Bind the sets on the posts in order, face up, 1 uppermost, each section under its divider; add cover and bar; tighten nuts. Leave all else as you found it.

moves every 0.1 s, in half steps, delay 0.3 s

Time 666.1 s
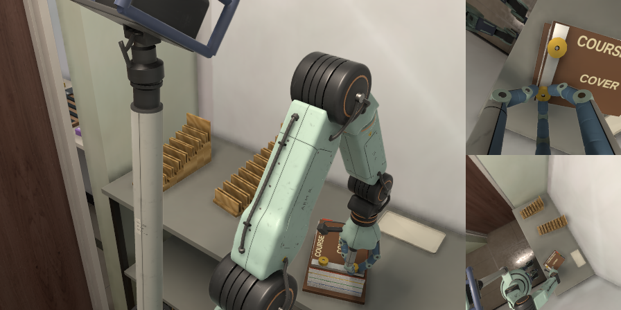C532 R574711460499600500556500583018t500483645i515508645m485508645e539577426

R499500502500574500500t500520489i474487482m522486484
R499500502500578500500t501522487i470488479m523482481
R499498502500574500500t501523486i468490478m523479480
R499498502500548500500t501522487i467493479m521477481
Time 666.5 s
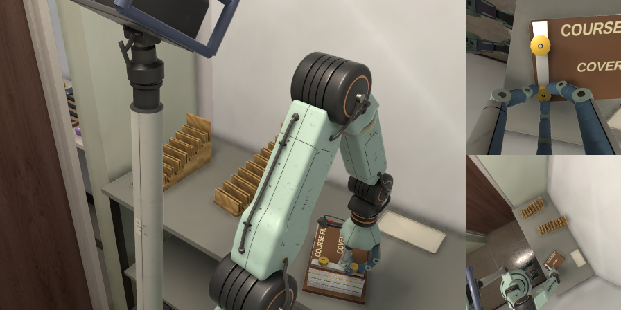C532 R574711460500600500581500558018t500483645i517504645m489511645e539577427

Rt501523487i465494478m520475480
Rt501523486i465495477m520473479
R501498503
Rt501518490i472493483m519480484
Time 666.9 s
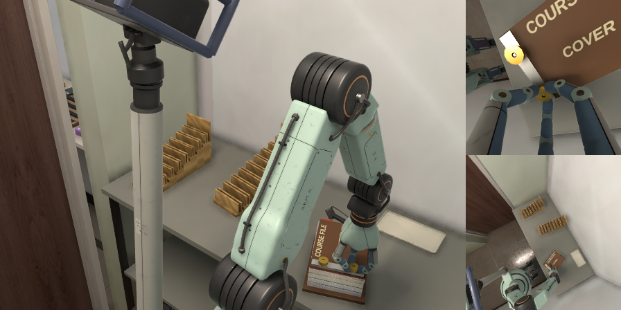C532 R574712460499600500598501519017t500484645i517501644m491514644e539577427

Rt500507497i491497496m508494496
R500496500t500499500i502498500m502502499
Rt500498500i504499500m500503499
Rt500496499i505501499m498503499
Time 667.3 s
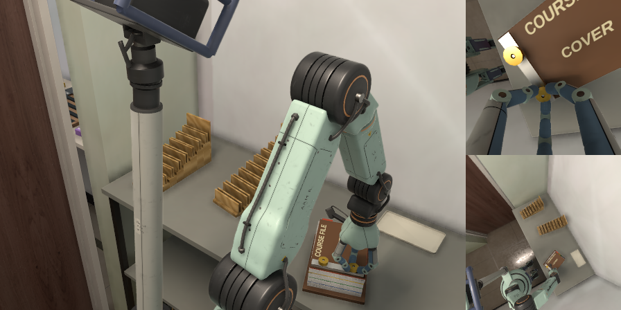C532 R574712460500600500598501519017t500483645i516503644m488512645e539577427

Rt500492500i507507500m492503500
Rt500492501i505509502m489501502
R500500500i502508502m491499502
Rt500498501i500505501
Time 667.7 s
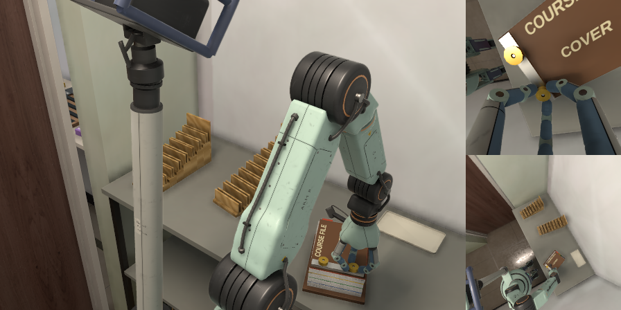C532 R574711460500600500598500519028t500477645i522504644m485515644e538577426

hold
Ri500502500
R500502500
hold
hold
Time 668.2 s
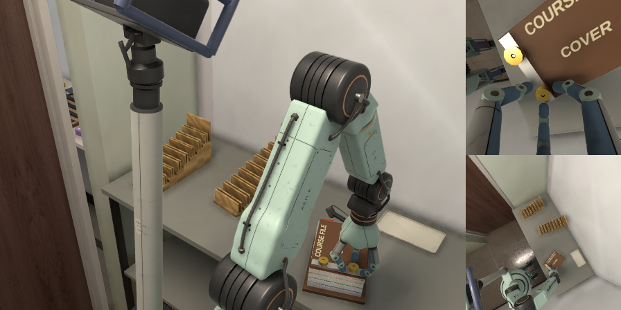C532 R574711460500600500598500519039t500472646i524513646m477514646e538577426

hold
R500488500
R500474500
R500460500
R499450497
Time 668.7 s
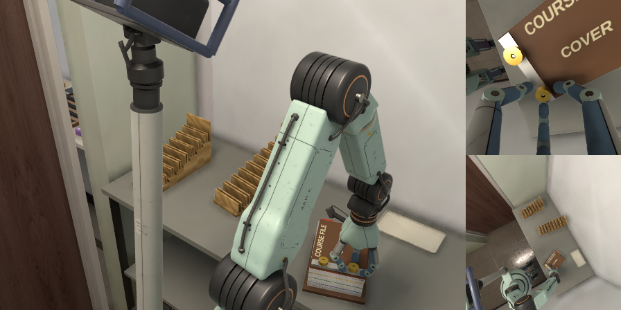C532 R574711460499600500598501519039t500472646i524514646m477514646e538577426

R495438491
R488430486
R485426483
R486426481
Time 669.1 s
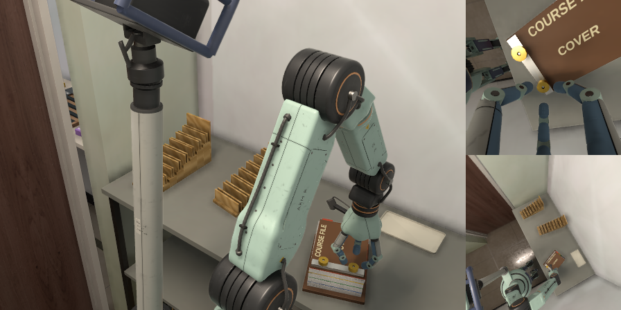C532 R574703460500600500598500519039t500472646i524514646m477514646e534574422

R488426482
R487430484
R491458490
hold
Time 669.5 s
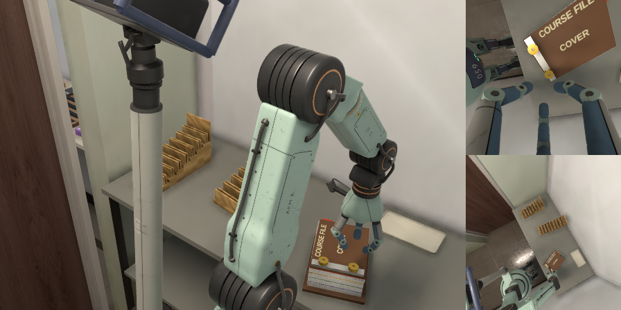C532 R571685456500600500598500519039t500472646i524514646m477514646e520568408

R501500503
hold
hold
hold
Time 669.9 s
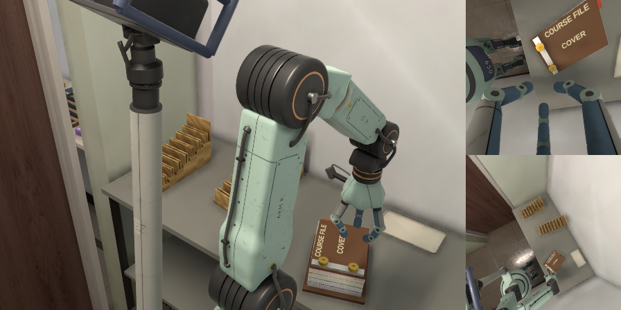C532 R569677454500600500598500519039t500472646i524514646m477514646e516567405

hold
hold
hold
hold
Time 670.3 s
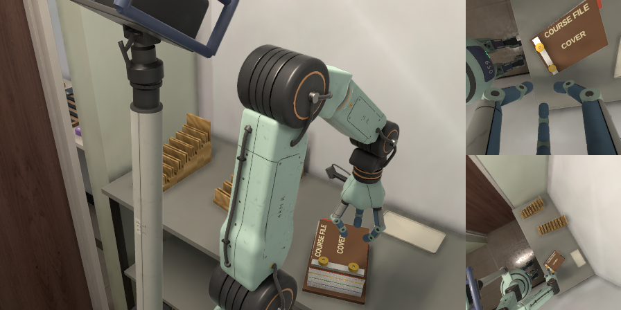C532 R569677454499600500598501519039t500472646i524514646m477514646e516567405

hold
hold
hold
hold
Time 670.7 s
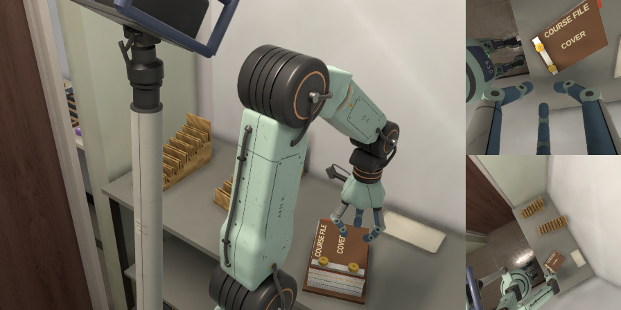C532 R569678454499600500598501519039t500472646i524514646m477514646e517567405

hold
hold
hold
hold
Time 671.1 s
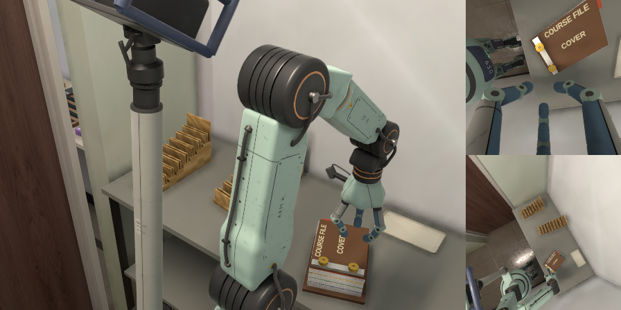C532 R569678454499600500598501519039t500472646i524514646m477514646e517567405

done
